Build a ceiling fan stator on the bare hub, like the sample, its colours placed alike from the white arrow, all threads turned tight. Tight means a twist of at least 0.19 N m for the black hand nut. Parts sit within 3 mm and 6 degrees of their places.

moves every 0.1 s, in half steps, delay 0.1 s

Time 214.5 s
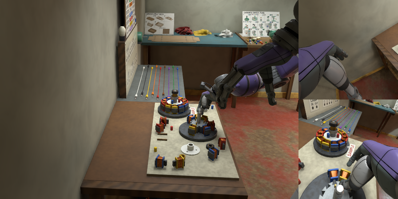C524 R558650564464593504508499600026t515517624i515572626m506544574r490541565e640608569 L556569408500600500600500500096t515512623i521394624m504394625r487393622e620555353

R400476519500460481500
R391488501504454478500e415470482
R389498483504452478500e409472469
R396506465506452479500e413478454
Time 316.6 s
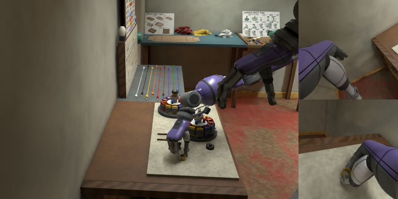C524 R532665496517597481425500434010t515527625i516562626m506543572r490541564e606600552 L556569408500600500600500500096t515512623i521394624m504394625r487393622e620555353

Rm500500497r500500497
Rt501512497m500500497
Rm500500497r500501497
R500496500
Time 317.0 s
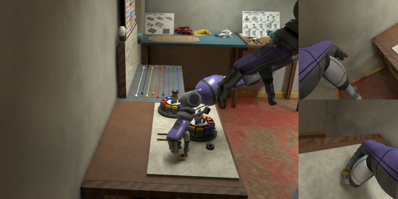C524 R532665496517597481425500434010t515528624i515562626m506544569r490541561e606600552 L556569408500600500600500500096t515512623i521394624m504394625r487393622e620555353

R501482503m500500497r500501497
R503464510
R513448530500498500500m500500497r500501498
R525438556
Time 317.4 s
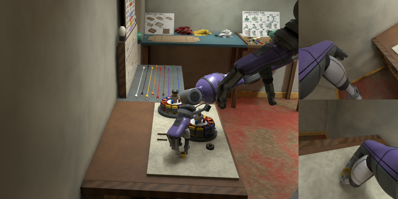C524 R533661497517597481425500434010t515528624i515562626m507544565r490542557e606598554 L556569408500600500600500500096t515512623i521394624m504394625r487393622e620555353

R533432580498498499500
R541432593498496499500m500501499e547456583
R544434601499496502500e552450580
R547438606499496502500
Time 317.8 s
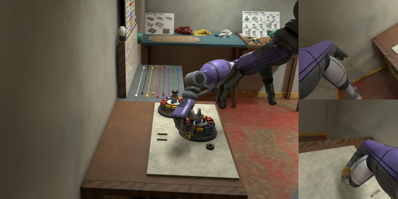C524 R538649509516597481426499433010t515528624i515562626m507544564r490543556e614591569 L556569408500600500600500500096t515512623i521394624m504394625r487393622e620555353

R547442611498494499500
R547452611498494499500
R544464601
R538478590500498500500
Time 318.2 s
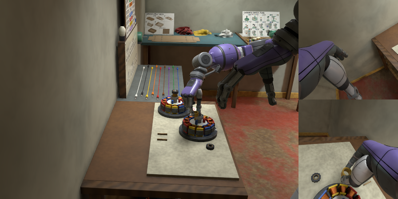C524 R549635535515597481429498430010t515528624i515562626m507545563r490543556e627581584 L556569408500600500600500500096t515512623i521394624m504394625r487393622e620555353

R524500562
R514516533
R506516513
hold
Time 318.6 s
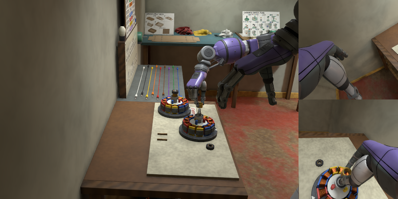C524 R555634549515597481429497429010t515528624i515562626m507545563r490543556e634576588 L556569408500600500600500500096t515512623i521394624m504394625r487393622e620555353

hold
hold
hold
R498502499501500498500
R498506499
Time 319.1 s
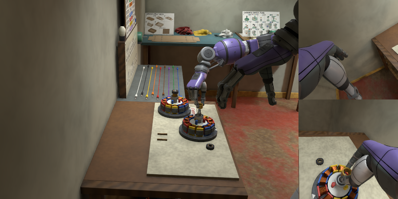C524 R555634550515597482429498429010t515528624i515562626m507545563r490543556e634576588 L556569408500600500600500500096t515512623i521394624m504394625r487393622e620555353

R500508500
R500510500
R500512500
R500512500
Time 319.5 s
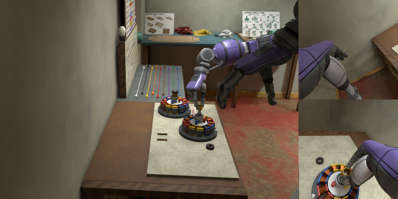C524 R555636550516597482429498429010t515528624i515562626m507545563r490543556e634577588 L556569408500600500600500500096t515512623i521394624m504394625r487393622e620555353

R500512500
R500512500
R500510500
R500510500
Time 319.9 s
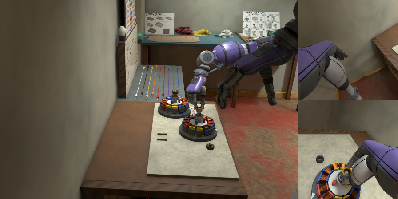C524 R555639550516597482429498429010t515528624i515562626m507545563r490543556e633578587 L556569408500600500600500500096t515512623i521394624m504394625r487393622e620555353

R500512500
R500512500
R500510500
R500510500
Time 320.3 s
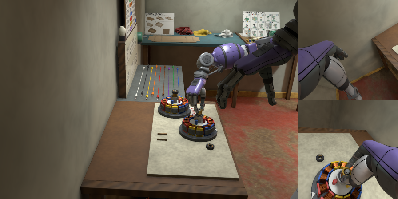C524 R555641550516597482429498429010t515528624i515562626m507545563r490543556e633579587 L556569408500600500600500500096t515512623i521394624m504394625r487393622e620555353

R500512500
R500510500
hold
hold
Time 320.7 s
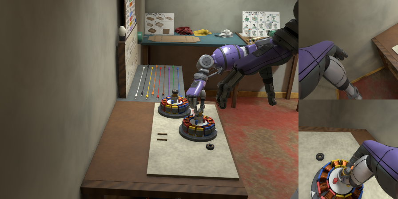C524 R555643550516597482429498429010t515528624i515562626m507545563r490543556e633581586 L556569408500600500600500500096t515512623i521394624m504394625r487393622e620555353

hold
R500500500t501506499i501494499
R500502500t499500500i500499500
R500500500t500499500i500501500
R500496500t500498500i500501500
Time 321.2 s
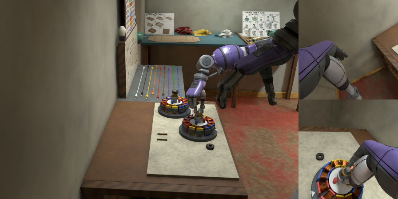C524 R555644550516597482429498429012t515526625i515563626m507545563r490543556e633581586 L556569408500600500600500500096t515512623i521394624m504394625r487393622e620555353

R500484500t500498500i500502500
R501472496t500498500i500503500
R507472475503498503500t500493500i500510500m500499504r500499504
R515484446507496505500t500490500i500513499r500499505e507482509
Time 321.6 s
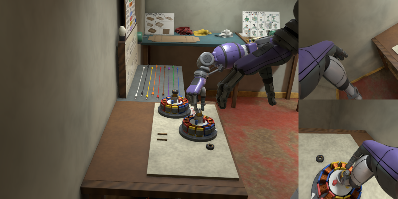C524 R555639549516597482429498429016t515524624i515566626m507545563r490543556e633579587 L556569408500600500600500500096t515512623i521394624m504394625r487393622e620555353

R524514422510494508500t500493500m500498507r500499505
R526538410513494511500m500500506r500499505
R527556408512492513500m500500506r500499505
R526564411514492516500
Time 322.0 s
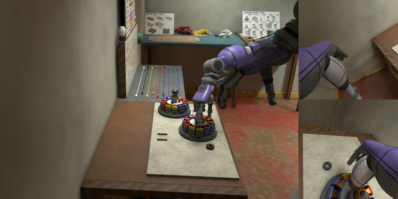C524 R560644532510599491433500426029t515516624i515578625m507543571r490541563e634579587 L556569408500600500600500500096t515512623i521394624m504394625r487393622e620555353

R523566425510494512500
R516560444507496509500m500500501
R510550467506496506500
R504534489
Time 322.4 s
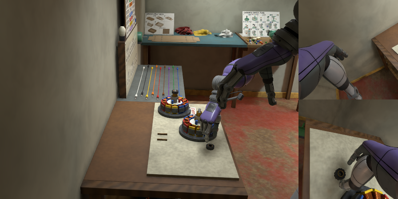C524 R564656518502600498436500423029t515516624i515578625m507543574r490540565e633588582 L556569408500600500600500500096t515512623i521394624m504394625r487393622e620555353

R501520496501500503500
hold
hold
hold
R499514502t500505500i500495500
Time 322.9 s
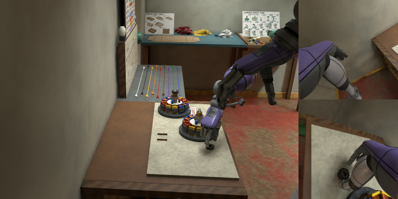C524 R564661517500600500436500423029t515516624i515578625m507543574r490540565e633591581 L556569408500600500600500500096t515512623i521394624m504394625r487393622e620555353

R497528501
R498522499t500505500
R498508499t500504500i500496500
R500502500t500504500i500496500
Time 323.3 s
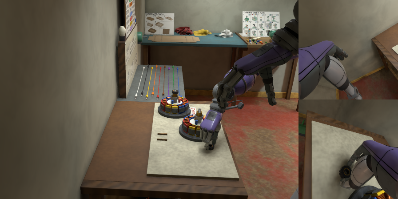C524 R564665517500600500436500423023t515520625i515573625m507543574r490540565e633593580 L556569408500600500600500500096t515512623i521394624m504394625r487393622e620555353

Rt500504500
Rt500505500i500496500
Rt500501500i500501500
Rt500504499i500496499
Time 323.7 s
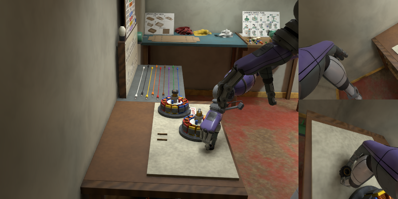C524 R564665517500600500436500423017t515524625i515570625m507543574r490540565e633593579 L556569408500600500600500500096t515512623i521394624m504394625r487393622e620555353

Rt500509498i501491498m500500497r500500497
Rt500511497i501489498
Rm500500497
Rt501511498i501489498m500500497r500500497
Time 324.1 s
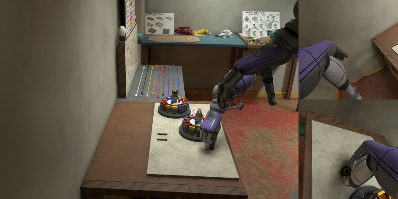C524 R564665517500600500436500423015t515526624i515569625m507543571r490541563e633593579 L556569408500600500600500500096t515512623i521394624m504394625r487393622e620555353

Rm500500497
Rm500500497r500500497
R500494500m500500497r500501497
R500478500500498500500
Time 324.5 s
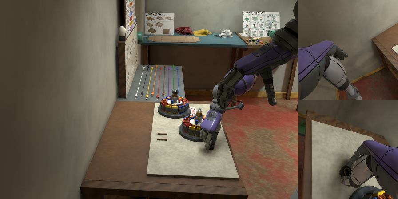C524 R564665517500600500436500423015t515526625i515569625m507543568r490541560e633593579 L556569408500600500600500500096t515512623i521394624m504394625r487393622e620555353

R497456508m500500497r500501497
R495436519500496500500
R493420538500492500500
R485412558500488500500t500511497m500501498r500501499
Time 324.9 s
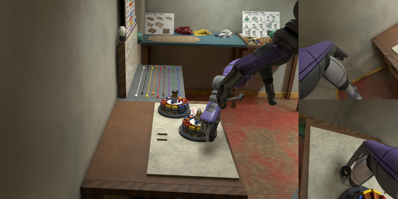C524 R563654520500600500438500421015t515526625i515569625m507543564r490542556e633588582 L556569408500600500600500500096t515512623i521394624m504394625r487393622e620555353

R481414576501486498500
R478418590500486500500
R477434592500488500500
R480458586500490500500
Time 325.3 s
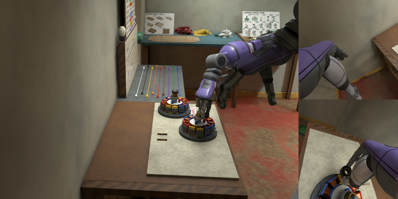C524 R559636537499600501446500416016t515526624i515569625m507544563r490543556e635576589 L556569408500600500600500500096t515512623i521394624m504394625r487393622e620555353

R483480570500492500500
R489506543
R496520518501498498500
hold
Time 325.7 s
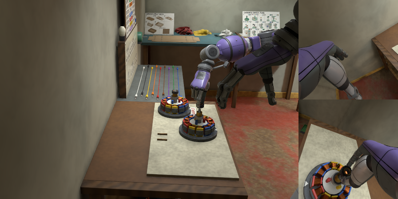C524 R556634549499600500451500413016t515526624i515569625m507544563r490543556e636573590 L556569408500600500600500500096t515512623i521394624m504394625r487393622e620555353

hold
hold
R500502500
hold
R500504500497500501500
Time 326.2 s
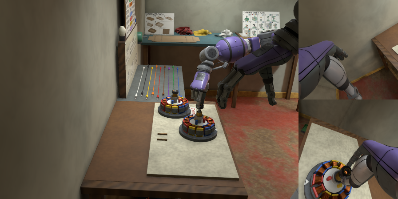C524 R556635550500600501451500413016t515526624i515569625m507544563r490543556e635574589 L556569408500600500600500500096t515512623i521394624m504394625r487393622e620555353

R500508500
R500512500500500500500
R500512500
R500512500
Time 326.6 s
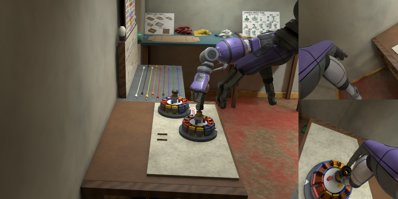C524 R556636550499600500451499413016t515526624i515569625m507544563r490543556e635574589 L556569408500600500600500500096t515512623i521394624m504394625r487393622e620555353

R500510500
hold
R500500500
hold
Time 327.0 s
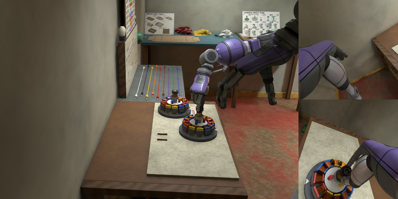C524 R556638550499600500451499413016t515526624i515569625m507544563r490543556e635575589 L556569408500600500600500500096t515512623i521394624m504394625r487393622e620555353

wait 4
R500502500500532500500
R499502502501566498500
R501502503500578500500
R502502501500576500500
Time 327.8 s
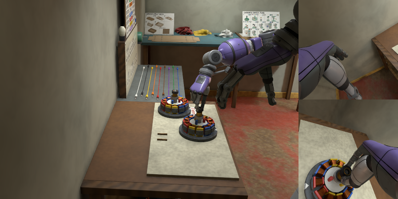C524 R556638550500600500437500422016t515526624i515569625m507544563r490543556e638572591 L556569408500600500600500500096t515512623i521394624m504394625r487393622e620555353

R502502501500570500500
R502504501500572500500
R502504501501578498500
R499502502500586500500t501509498i502488497m500501500
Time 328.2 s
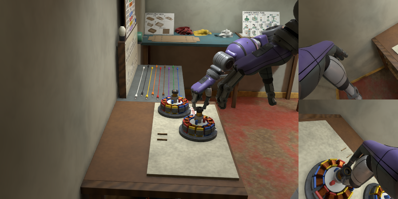C524 R556638550500600500404500473016t514526624i515570625m507544563r490543556e642570592 L556569408500600500600500500096t515512623i521394624m504394625r487393622e620555353

R499502502500594500500
R499502502501602498500
R499502502501608498500
R502502501503604499500
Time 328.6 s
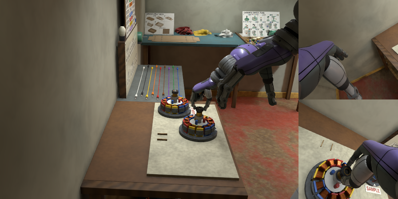C524 R556638550499600499409500541016t515525624i516569625m507545563r490543556e638581587 L556569408500600500600500500096t515512623i521394624m504394625r487393622e620555353

R502502501503572499500
hold
R502502501501506498500
hold
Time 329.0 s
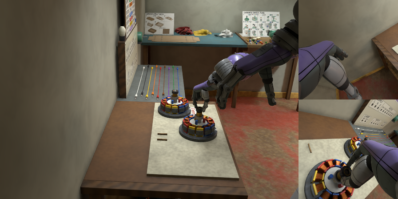C524 R555638550498600499440500580017t515525624i516568625m507545563r490543556e630593578 L556569408500600500600500500096t515512623i521394624m504394625r487393622e620555353

Ri501491498
Rt500504499i500496499
Rt500499500i500501500
Ri500501500
Rt500498500i500502500
R500502500
R500502500500498500500
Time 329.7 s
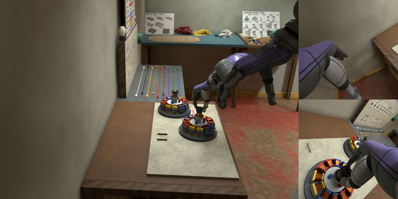C524 R556638550499600500441500581020t515523624i516570625m507545563r490543556e630593578 L556569408500600500600500500096t515512623i521394624m504394625r487393622e620555353

R500500500500464500500t500498500m500499502r500499502
R500498500500422500500m500499505r500499505
R502500501500398500500i499501500m500500506r500499505
R502500501500392500500m499500506r500499506
